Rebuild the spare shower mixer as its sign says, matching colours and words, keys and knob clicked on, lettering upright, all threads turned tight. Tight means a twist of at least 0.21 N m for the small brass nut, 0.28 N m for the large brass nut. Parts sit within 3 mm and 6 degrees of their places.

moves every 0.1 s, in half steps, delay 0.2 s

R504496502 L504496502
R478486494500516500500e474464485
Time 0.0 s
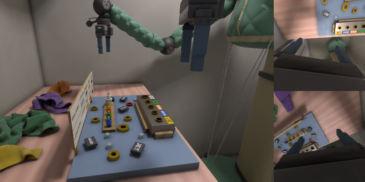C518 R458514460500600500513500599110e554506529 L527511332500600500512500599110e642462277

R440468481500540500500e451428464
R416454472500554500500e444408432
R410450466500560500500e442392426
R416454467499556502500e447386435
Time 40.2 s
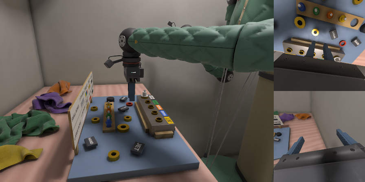C518 R526506516409537518505466594110e671560543 L488554394501600500483500599027e584498312

L431524501
L462524500
L487512500
L500502500
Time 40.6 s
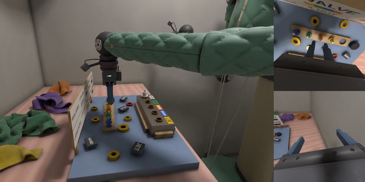C518 R526505516409537518505466594110e671560543 L472559394501600500483500599027e576501321

hold
hold
hold
L501510503e495500506
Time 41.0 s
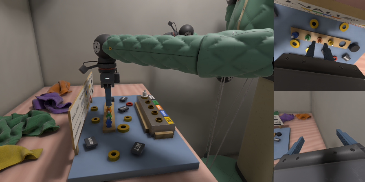C518 R526505516409537518505466594110e671560543 L472559394500600500483500599027e576501321

L502524501
L504530502
L504528502500500500481
L502514501
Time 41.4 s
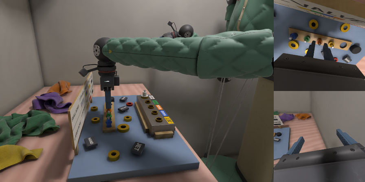C518 R526505516409537518505466594110e671560543 L472565394500600500484500599027e576502322

L502502501
hold
L503494504
L503480504
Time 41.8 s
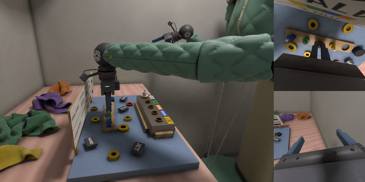C518 R526505516409537518505466594110e671560543 L472566393500600500483500599012e576503322

L508464502
L535450501
L568442501
L599442500
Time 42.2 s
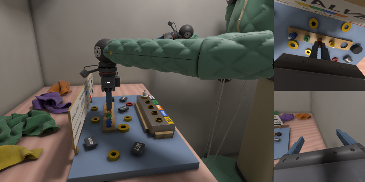C518 R526506516409537518505466594110e671560543 L477559394500600500483500599012e577501319

L618450502
L627464502
L624476503501500498500e559470446
L602496504e546474458
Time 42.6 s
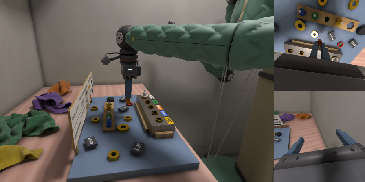C518 R526505516409537518505466594110e671560543 L502549394499600500483500599012e590495307

L573512504e533488476
L537512502
L513506501
hold
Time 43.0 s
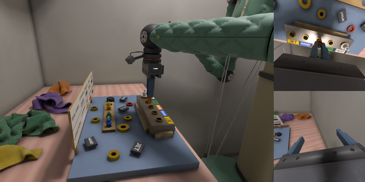C518 R526505516409537518505466594110e671560543 L514551394500600500484500599012e598491300

hold
hold
L504504502
L505516503
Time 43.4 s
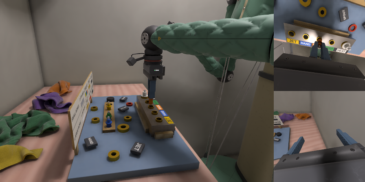C518 R526505516409537518505466594110e671560543 L514552394500600500483500599012e598491300

L504526502
L502532501
L504534502
L504536502
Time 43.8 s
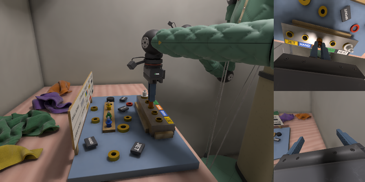C518 R526505516409537518505466594110e671560543 L515556394500600500483500599012e599493301

L504528502
hold
hold
L504502502
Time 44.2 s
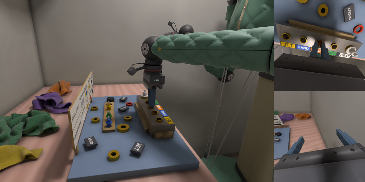C518 R526505516409537518505466594110e671560543 L515560394500600500483500599012e599495302

L504498502500500500512
L504496502
hold
hold
hold
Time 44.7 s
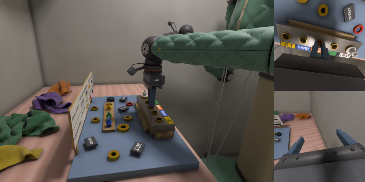C518 R526505516409537518505466594110e671560543 L515560394500600500483500599012e599494301

hold
hold
hold
L502494501
L502484501
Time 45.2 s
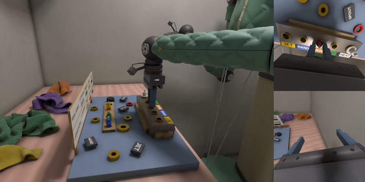C518 R526505516409537518505466594110e671560543 L515560394500600500483500599024e599494301

L499470502
L492458498
L478456494
L447466486
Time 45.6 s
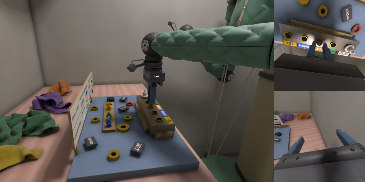C518 R526505516409537518505466594110e671560543 L513554393500600500483500599024e598493301

L415480478
L399494470
L395504470500500500503
L395514470
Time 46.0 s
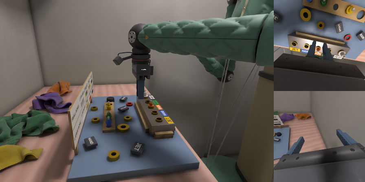C518 R526505516409537518505466594110e671560543 L494551388501600500483500599024e591493305

L404522473
L431528478
L458530487
L482518496
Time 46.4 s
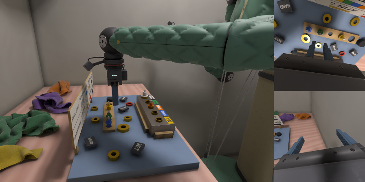C518 R526505516409537518505466594110e671560543 L476557382501600501483500599027e582496313

L496506500
L502500501499500502500
hold
hold
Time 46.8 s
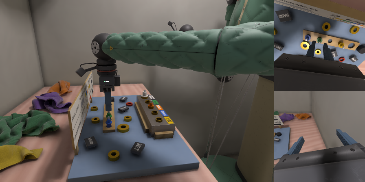C518 R526505516409537518505466594110e671560543 L474559382500600500483500599027e581497314

hold
L501510503
L501524503
L504530502
L502526501e496506509
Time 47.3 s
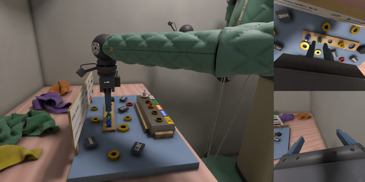C518 R526505516409537518505466594110e671560543 L474561382500600500483500599027e581499315

L502514501
L502502501
hold
L501496503500500500482
